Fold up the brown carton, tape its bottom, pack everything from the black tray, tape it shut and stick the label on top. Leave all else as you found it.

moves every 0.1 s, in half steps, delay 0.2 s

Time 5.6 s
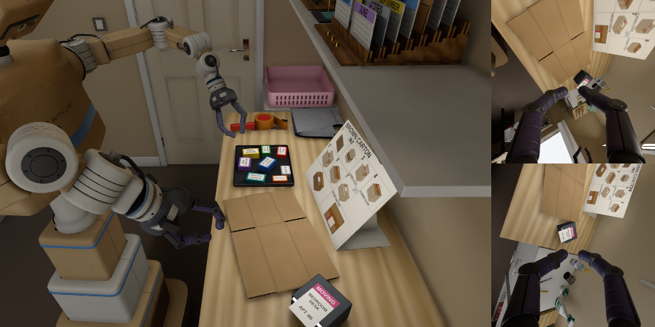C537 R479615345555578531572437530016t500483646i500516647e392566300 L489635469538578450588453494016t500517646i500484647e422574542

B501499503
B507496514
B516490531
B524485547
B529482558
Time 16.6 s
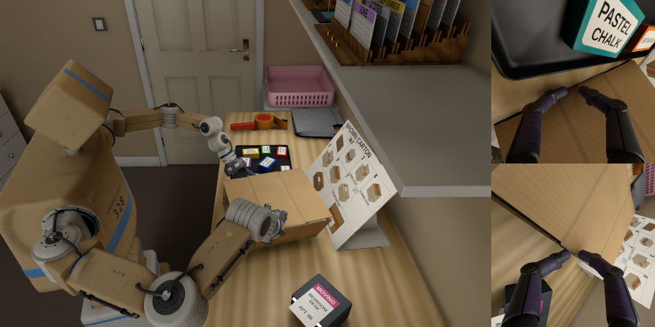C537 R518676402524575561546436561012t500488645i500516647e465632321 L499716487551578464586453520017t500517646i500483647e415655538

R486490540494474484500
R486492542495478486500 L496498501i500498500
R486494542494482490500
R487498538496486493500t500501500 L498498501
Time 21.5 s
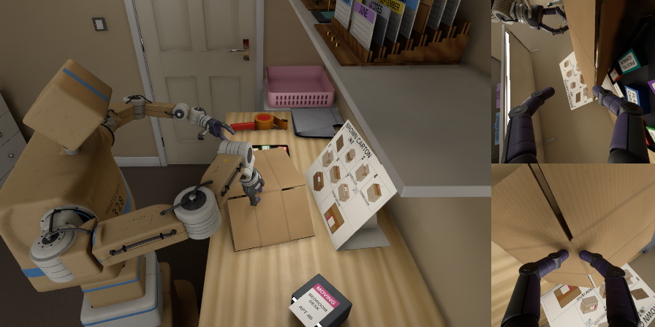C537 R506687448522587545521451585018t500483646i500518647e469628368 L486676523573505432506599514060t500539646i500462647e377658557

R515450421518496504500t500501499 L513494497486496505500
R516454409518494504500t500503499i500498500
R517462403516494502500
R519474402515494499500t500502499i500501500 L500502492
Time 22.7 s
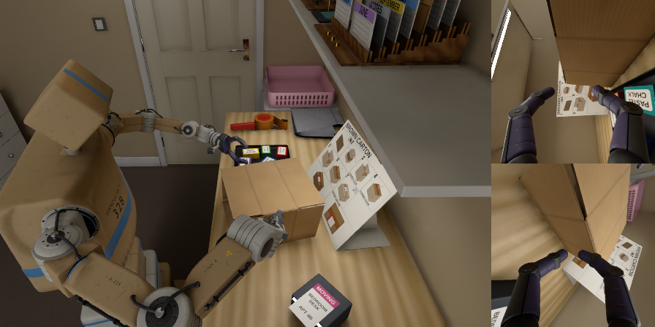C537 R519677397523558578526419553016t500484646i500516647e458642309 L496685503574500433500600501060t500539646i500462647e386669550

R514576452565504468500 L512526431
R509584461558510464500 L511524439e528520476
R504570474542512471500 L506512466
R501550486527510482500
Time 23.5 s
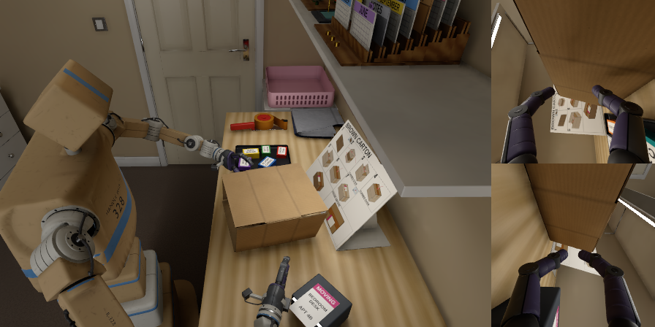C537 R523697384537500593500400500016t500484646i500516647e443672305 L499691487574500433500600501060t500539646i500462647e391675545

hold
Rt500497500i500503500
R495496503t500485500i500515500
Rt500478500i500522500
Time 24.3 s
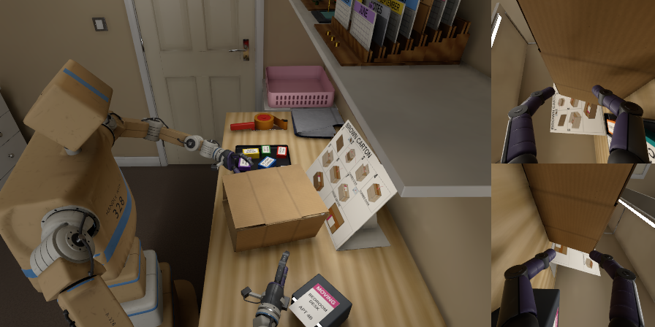C537 R523696386537500593500400500059t500462646i500537647e443672304 L499691488575500433500600501060t500539646i500462647e391675545

R493488513
R493488513 L498496501
R493488511 L498496501
R493486511
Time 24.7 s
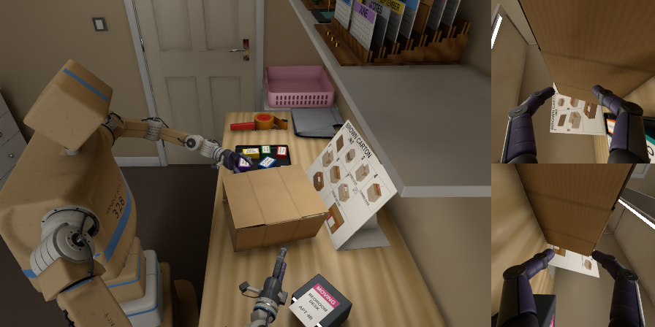C537 R522695388538500593500400500060t500462646i500538647e442672304 L499692488574501433500600501060t500539646i500462647e391675545

R493486513 L497496503
R492488515
R491490520 L498498500
R489492528 L497498495
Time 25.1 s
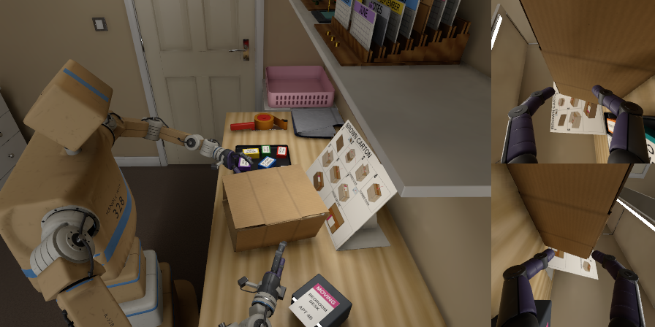C537 R521693391538500593500400500060t500462646i500538647e442672304 L499691489574501433500600501060t500539646i500462647e391675545

R488494534 L498498493
R488496540500502500500 L500498492
R487498544 L500498490
R487498546e514506520 L500496490
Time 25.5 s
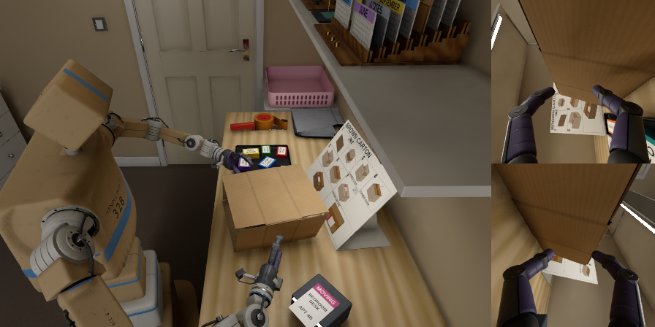C537 R519692398538500592500400499060t500462646i500538647e443673305 L499691487574501433500600501060t500539646i500462647e392675544

R488496542 L498496489
R490494541 L500496490
R490498535 L500498492
R491498531 L499498494
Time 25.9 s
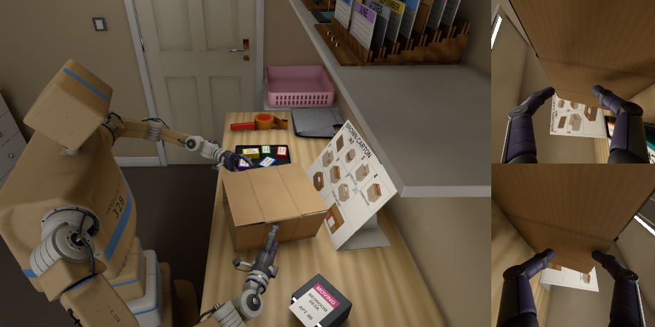C537 R517692407539500592500400499060t500462646i500538647e445675309 L500691485574501433500600501060t500539646i500462647e392675544

R492498525 L498498493
R492496523i500499500
R494496517 L498496493
R492498515
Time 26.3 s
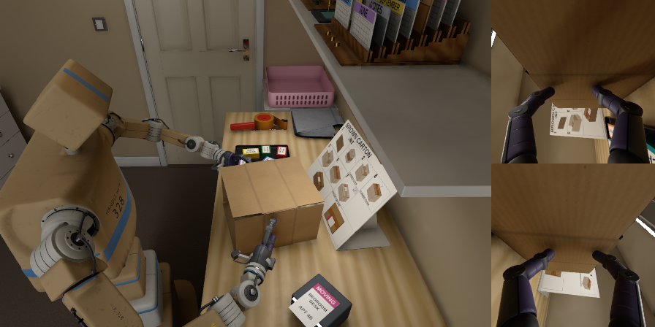C537 R516692412539499592500400499061t500462646i500539646e446676311 L500691485574501433500600501060t500538646i500462647e392676544

R493498513 L498498489
L498498489
Ri500498501
hold
Ri500497501 Li500499501
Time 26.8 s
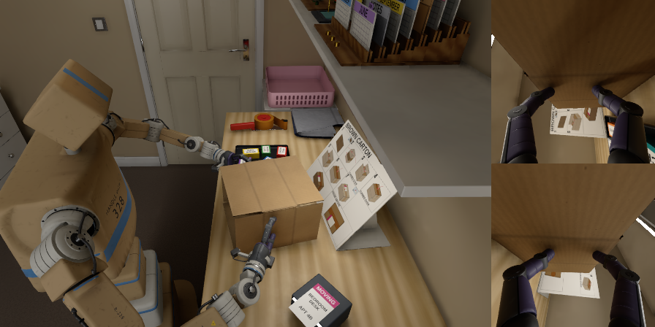C537 R516692413539499592500400499061t500462646i500539646e446676312 L500691485575500433500600500060t500539646i500462646e392676544

R492486508500496500500 L497486487500504500500
R490470506500494500500t500499501 L495470485500506500500
R487440503499492504500 L490440481499508504500
R482414500498488510500 L483414477498510508500t500499500
R478400499495488519500t500502500 L479398476496512518500i500498501
R476396496495486530500 L477396474491512529500
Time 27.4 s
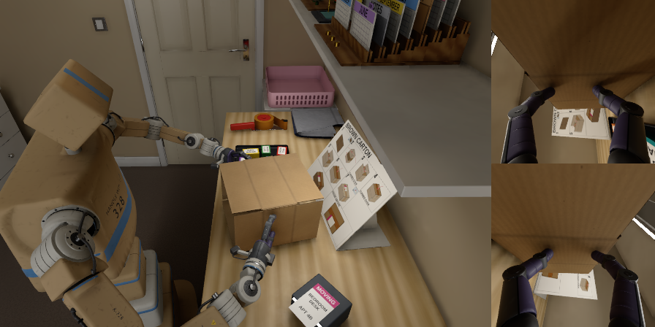C537 R515684412536501593503400500061t500460646i500537646e447671308 L499684485573502431498600500060t500539646i500463646e392671547

R474402496493486539500i500500501 L477402474488512540500i500498501
R474414496491488547500t500503500i500500501 L477414474487510546500t500499500i500498501
R474430496490490549500i500500501 L477430474486510548500i500497501
R473440493492490552500t500503500i500501501 L476440472486510550500
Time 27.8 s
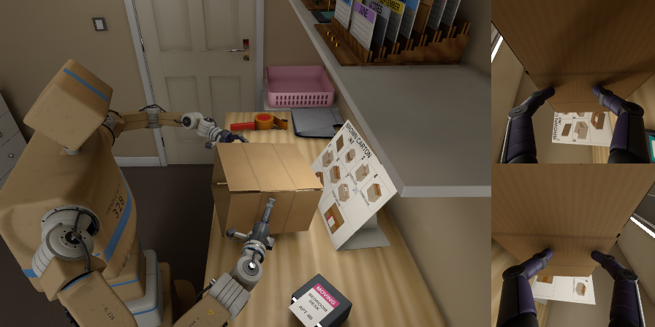C537 R511665409528512595525403505061t500460646i500537646e450658303 L494665482566513426475597494060t500539646i500463646e394659551

R473452493494490552500t500503500 L474452471484510550500e536452494
R472462495494490552500 L474462471484508550500
R470470495494490552500e524462518 L474472473484508552500t500500501
R470480495494490552500 L474480471482506549500
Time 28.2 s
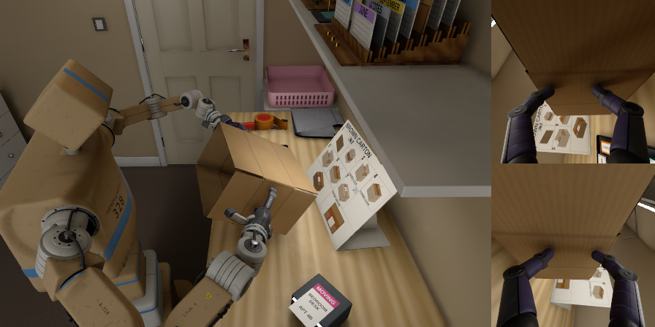C537 R506655406515525595558420512060t500461646i500538647e453649304 L489654479555526421442580486060t500538646i500462647e399649551

R469490493494492552500t500502500 L472490471480506549500
R469498493494492552500 L472500471480506549500
R469508493496494552500 L473508469480506549500
R467518492496494552500 L472516471480504549500i500499501
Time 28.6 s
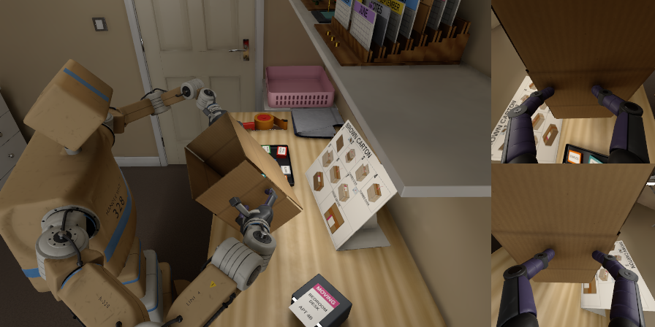C537 R501652402500533594583448518060t500462646i500539647e456644306 L484652475542533415417552480060t500538646i500461647e403646549

R465526492496494552500 L470526470480504549500
R467530492496496550500t500501500i500498500 L470532470481502547500t500501501
R472528495498498543500 L474530473485502538500t500501500
R477520501499498529500 L481520477490502526500
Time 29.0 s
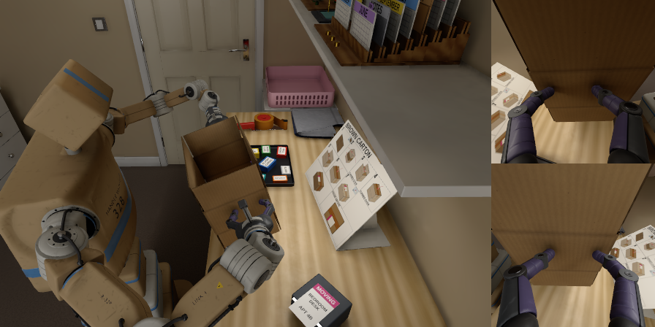C537 R495658398483532593597486522060t500462646i500539647e456646307 L477658471527533410404514476060t500538646i500462647e405650548

R485510505498498516500t500501500 L490510483492502515500
R490502508t500501500i500497501 L495502486t500501500
Rt500499500
Rt500499500
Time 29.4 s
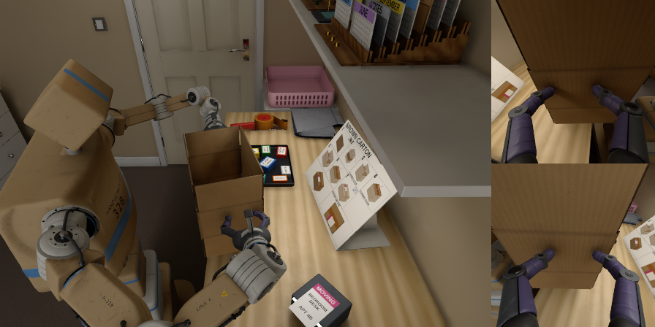C537 R493661397479531593597500522060t500462646i500539646e456647307 L475661469523532408403500476060t500538646i500462647e405652547

Rt500500501 Li500498500
Rt500501500 Lt500501501
B501501499
Rt500501500 Li500498501 B501503497
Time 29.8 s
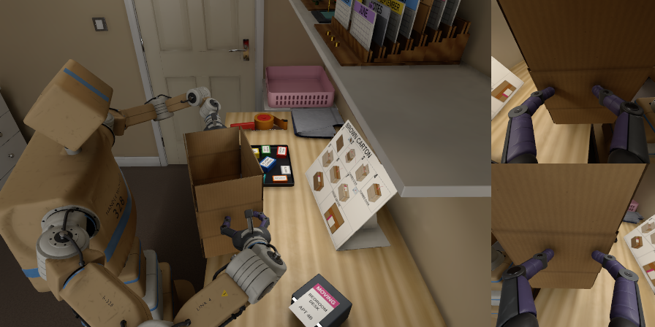C537 R492661397479531593597500522060t500461646i500538646e456647307 L475661469523532408403500476060t500539646i500462646e405652547

B502504496
B503505495
B503506495
B503507494
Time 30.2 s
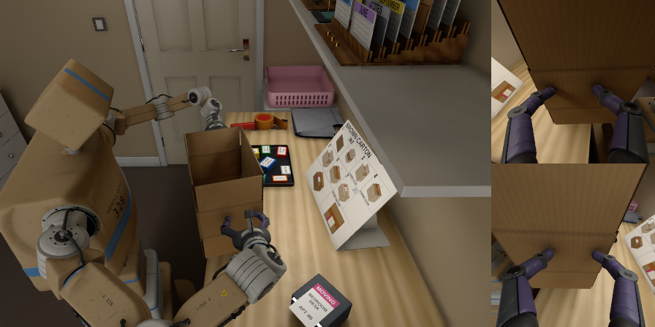C537 R493661397479531593598500522060t500461646i500538647e455647308 L475661470521532408403500477060t500539646i500463646e407652548

Li500497501 B504508493
B504509492
Rt500502501 Li500497502 B505509491
B505509491
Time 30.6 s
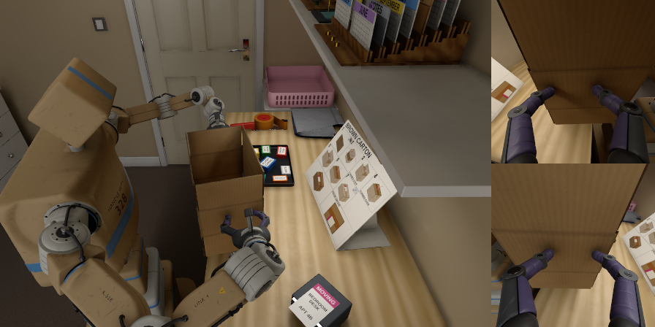C537 R493661398481531593598500520060t500461646i500538647e454647310 L477661471520532407402500479060t500539646i500463646e411652551

B505510491
Li500497501 B505510492
Lt500500499 B505509492
B504509492
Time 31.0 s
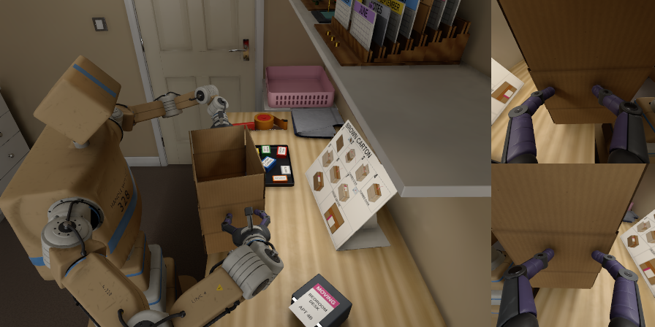C537 R494661399484531594598500517060t500461646i500538647e452647312 L480661473517532407402500482060t500539646i500462647e415652555

Li500497501 B504509492
B504508493
Lt500501501 B504507493
Rt500502499i500499500 Lt500502501 B503506494
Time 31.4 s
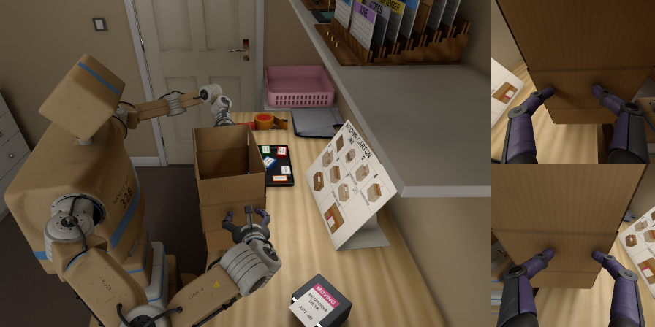C537 R494661401486531594599500515060t500461647i500538647e451647314 L482661475516532406401500483060t500538645i500461647e419652558

B502505495
Lt500502501 B502504497
Ri500498501 B502502498
hold
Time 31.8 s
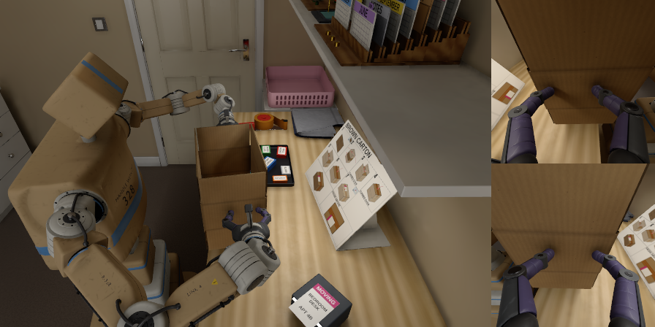C537 R494661402487531594599500513060t500462646i500539646e450647316 L483661476514532406401500485060t500538646i500462647e422652559

B500501499
B500502498
B501503497
Rt500501501 B502504497
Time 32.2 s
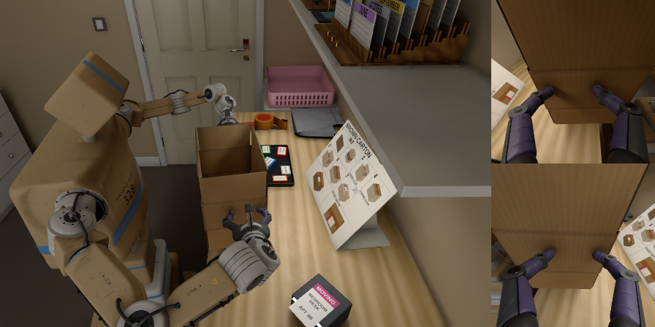C537 R495661402488531594599500513060t500462646i500539646e449647316 L484661476514532406401500486060t500538646i500462647e422652560

Lt500502501 B503505496
B503506494
Ri500497501 Li500498500 B504507493
B504508493
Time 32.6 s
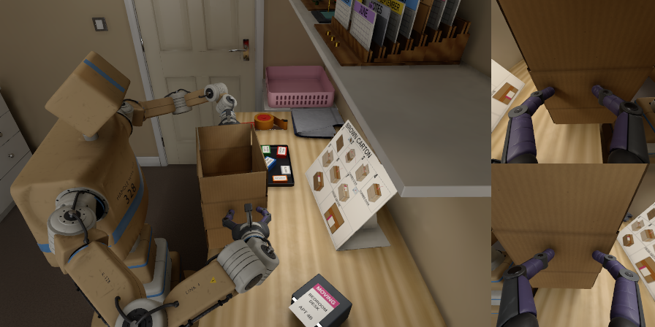C537 R495661402489531594599500512060t500462646i500539646e449647317 L485661477512532406401500487060t500538646i500462647e425652561

Rt500501500 Lt500502500i500497500 B504509492
Ri500497501 B504509492
Lt500501500 B505509492
Rt500501500 Li500496501 B505510491
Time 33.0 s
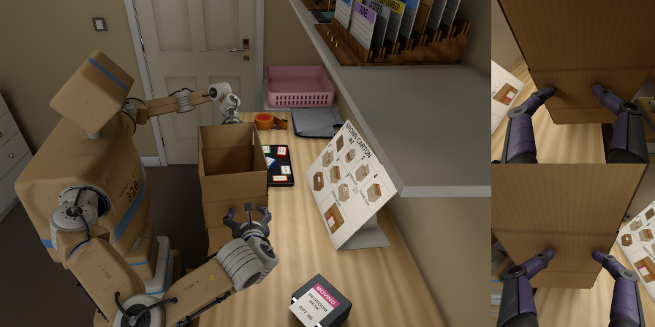C537 R495661403491531595600500510060t500462646i500538647e447647320 L487661478510532406401500490060t500539646i500463646e429652564

B505510491
B505509491
B505509492
Li500496502 B504508492
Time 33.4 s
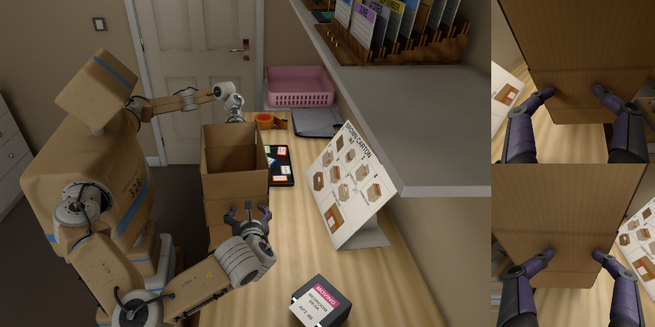C537 R496661405493531595600500507060t500461646i500538647e446647322 L490661479508532405400500492060t500539646i500463646e434652567

Rt500501500 Lt500500501 B504508493
Lt500500501i500495502 B503507494
Lt500501500 B503506495
Lt500501500 B502504496
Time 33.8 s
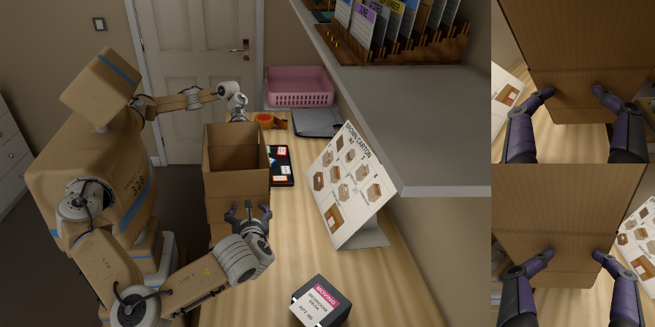C537 R497661406495531595600500505060t500461646i500538647e445647324 L492661480506532405400500494060t500539646i500462646e438652569

B502503497
hold
Lt500502500
B500501499
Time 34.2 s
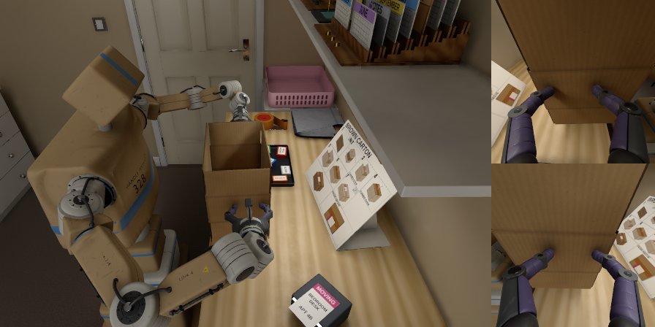C537 R497661406497531595600500504060t500461646i500538647e444647325 L493661481505532405400500495060t500538646i500461647e439652570

Ri500498500 Li500497501 B501503497
B502505496
B503506495
B504507493
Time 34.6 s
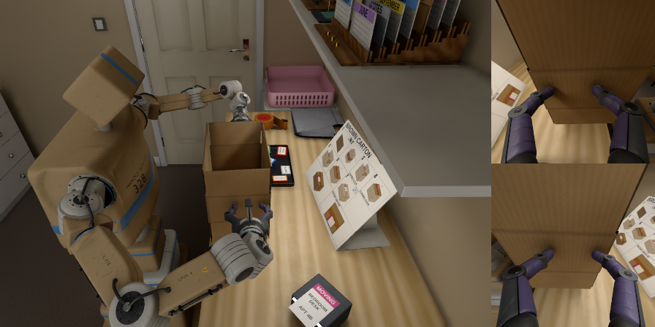C537 R497661406497531595600500503060t500461646i500538647e444647326 L493661481505532405400500495060t500538646i500461647e441652571

Lt500503500 B504508492
B505509492
B505509492
Rt500502501 B505509492
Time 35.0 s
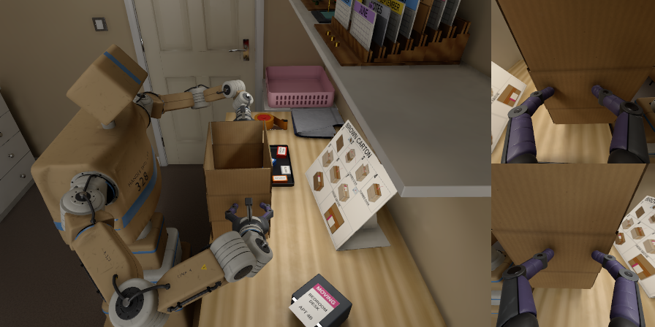C537 R498661407499531595600500501060t500461646i500538646e443647328 L496661482503532405400500497060t500538646i500462647e445652573

Lt500502501 B504509492
B504508493
Rt500502500i500499501 B503507493
B503505495
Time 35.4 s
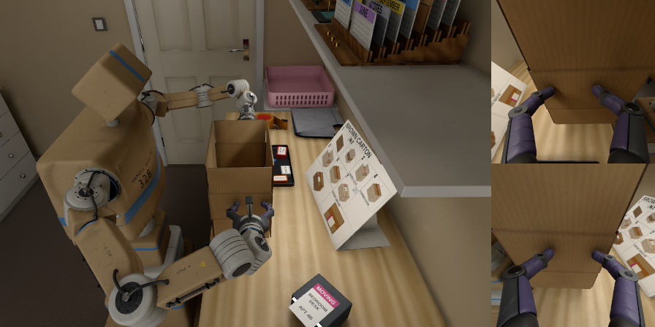C537 R498661409501531595600500499060t500461647i500538646e442647330 L498661484500532405400500500060t500539646i500462647e450652576

B502504497
B501502498
Ri500498501
hold
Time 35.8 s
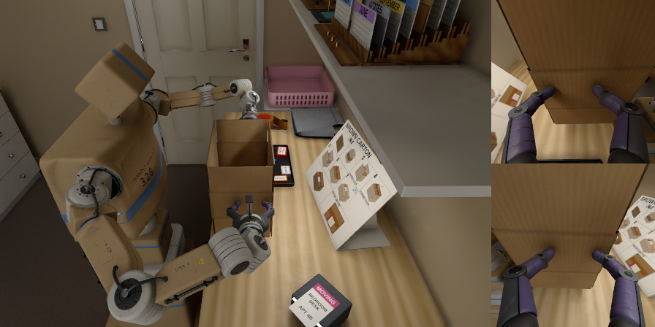C537 R499661409502531595600500498060t500462646i500538646e441647332 L500661484499532405400500501060t500539646i500462647e452652577

hold
hold
R496506514t500501499 L496506488i500496500
R494516514 L494518488
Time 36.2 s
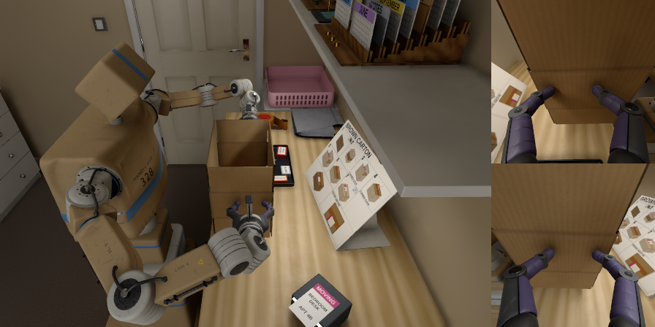C537 R499661409502531595600500497060t500462646i500538647e441647331 L500661484499532405400500501060t500539646i500462647e452652576

R494532518 L494534486
R494546520502496500500 L494548486
R494554522 L496554484t500502501
R494552522t500501501 L494554482i500496502
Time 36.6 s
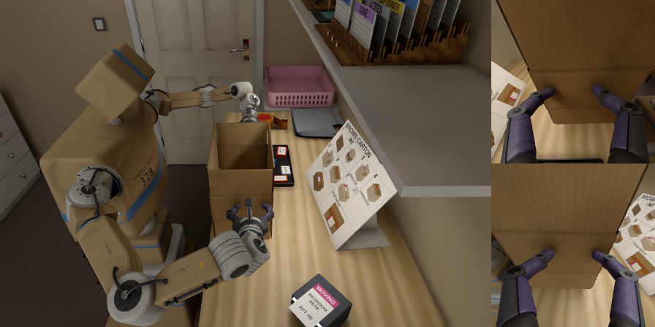C537 R499666410502531595600500497060t500462645i500538646e441650332 L499666484499532405400500501060t500539646i500462646e451655577

R494544522500496500500 L494544480498502498500
R494532522 L494532480
R494518516t500502501i500498502 L494518486
R494508510500498500500 L492508492i500496503
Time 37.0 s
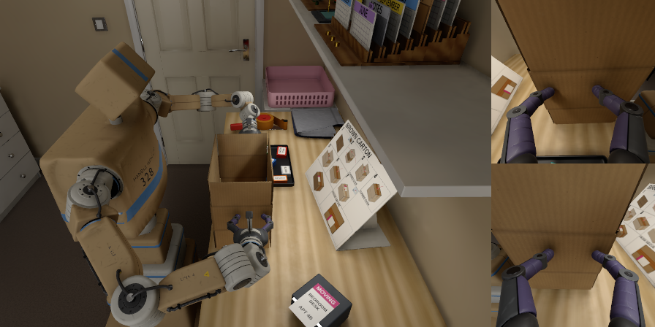C537 R498677410501531595600500499060t500461646i500538646e441653333 L500677484499532405400500501060t500539646i500462645e449659576

R494494496498498500500i500499502 L490496504502502500500
R490478482496498500500 L488480518504502500500
R485456468492500500500t500499500 L487456532506500500500t500499500i500500501
R479440460492500500500i500501499 L481440540508500500500t500498499i500503499
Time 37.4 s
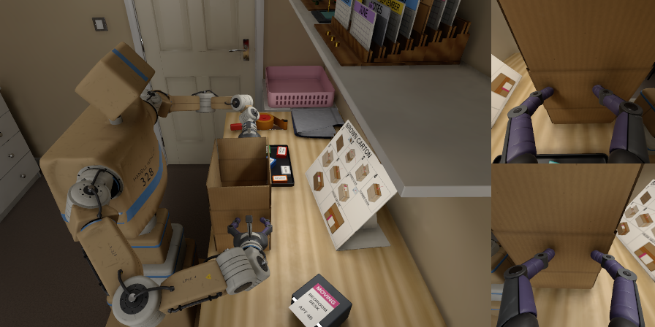C537 R498678409500532595600500500057t500463646i500537648e440652332 L499678485499532405400500501065t500540647i500458648e448659578

R481446468494500500500 L481446534
R486460478496498500500 L486458524504502500500i500503498
R492478490 L494478512
L498492504502500500500
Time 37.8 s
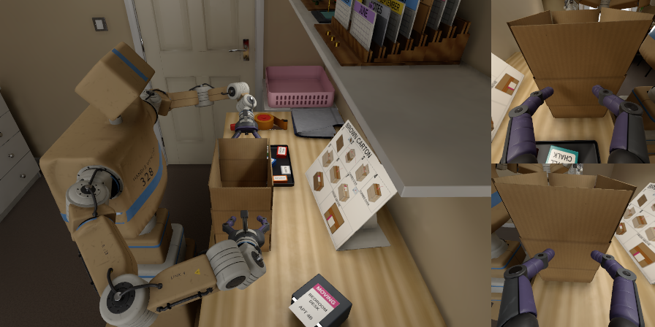C537 R495668402501536593600500499059t500462646i500537647e438646329 L496668493499536407400500501061t500538646i500461647e446653582

R496496502500500500500
L496496500
hold
hold
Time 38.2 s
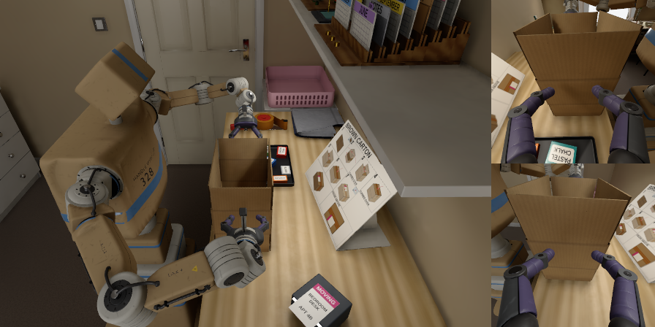C537 R494666401500537593600500500059t500462646i500537647e438645329 L496667494499537407400500501060t500538646i500462646e446652582

R498500500 L498500500
Le502494498
hold
Re502486502 Le500488498
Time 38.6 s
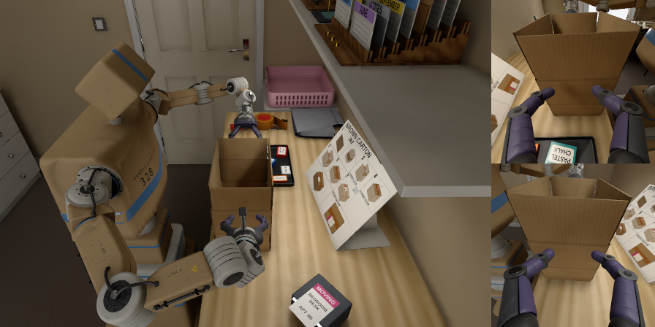C537 R494667401500537593600500500059t500462646i500538647e438645329 L496667494499537407400500501060t500538646i500462646e446652582

Re502484502 Le500488496
Re502482504 Le500484496
Re502486504 Le500486496
Re502482504 Le500482496
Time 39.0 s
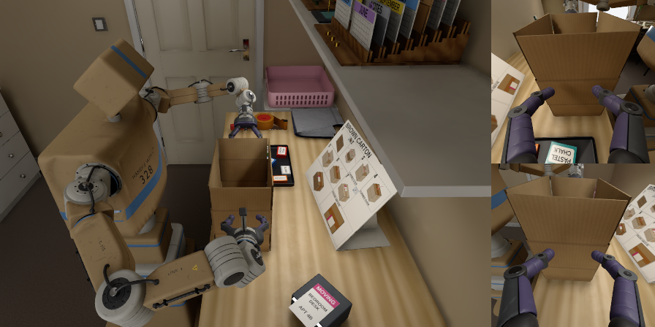C537 R494666401500537593600500500059t500462646i500538647e437642329 L495667494499537407400500501060t500538646i500462646e445649582

Re504480506 Le500482496
Re504478506 Le500480494
Re504476508 Le500476494
Re504474508 Le500474494
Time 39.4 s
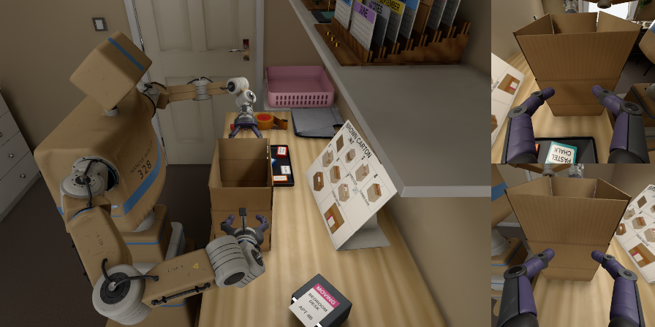C537 R494667401500537593600500500059t500462646i500538647e437638329 L496667494499537407400500501060t500538646i500462646e445645582

R496500502e504474508 Le500474492
Re506472510 Le500474492
Re506470510 Le502470492
Re506470510 L496500500e502470492
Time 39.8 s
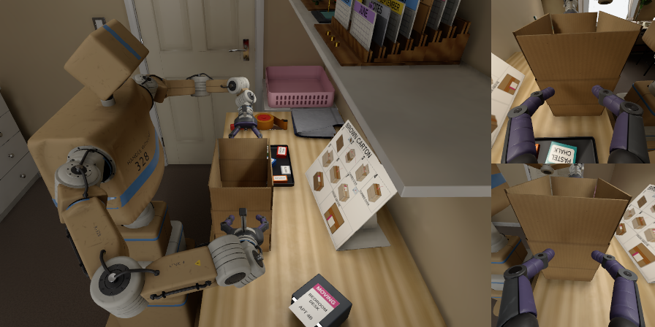C537 R494667401500537593600500500059t500462646i500538647e437633330 L496667493499537407400500502060t500538646i500462646e444640581

Re508470512 Le502470490
Re510470514 Le504470488
Re510468514 L498498500e504468488
Re510468514 Le504468488
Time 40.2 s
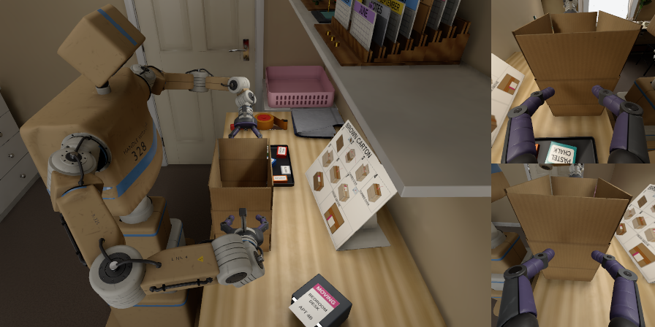C537 R494667401500537593600500500059t500462646i500538647e438627332 L495667493499537407400500502060t500538646i500462646e443633580

Re512468516 Le506468488
Re512468516 Le506470486
Re512468516 Le506470486
Re514470518 Le506470486
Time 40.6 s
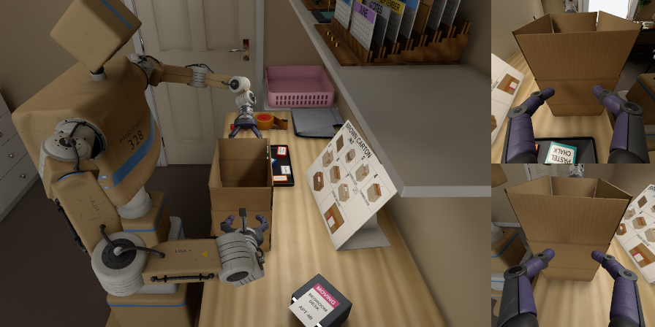C537 R494667401500537593600500500059t500462646i500538647e439620334 L496667493499537407400500502060t500538646i500462646e444627577

Re514472520 Le508470484
Re516470522 Le508470482
Re516470522 Le510468482
Re516470524 Le510468480
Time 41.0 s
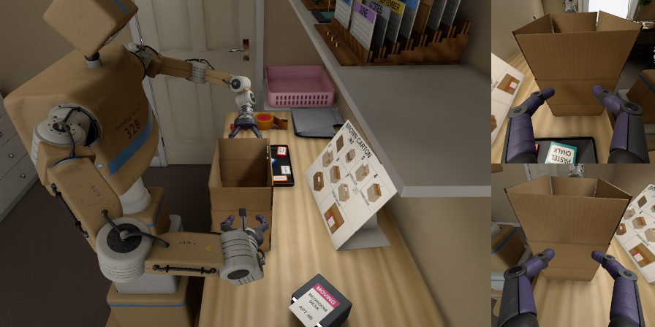C537 R494667401500537593600500500059t500462646i500538647e441614338 L496667493499537407400500502060t500538646i500462646e444621575

Re516474524 Le510472480
Re514476522 Le510476482
Re514480520 L496494500e510478484
R498494500e512482520 Le510480484
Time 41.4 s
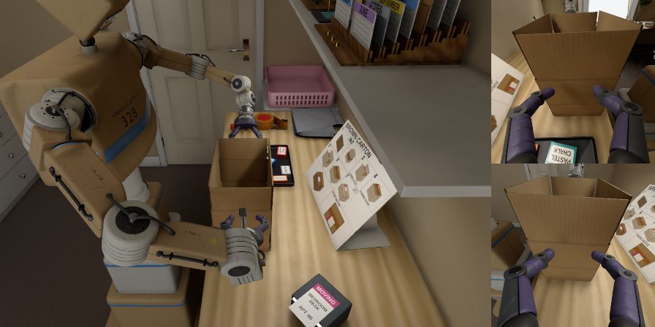C537 R494667401500536593600500500059t500462646i500538647e444608342 L496667493499537407400500502060t500538646i500462646e445615572

Re512486520 Le510482484
Re510488518 Le510484486
R496496502e510490516 Le510486486
Re508492514
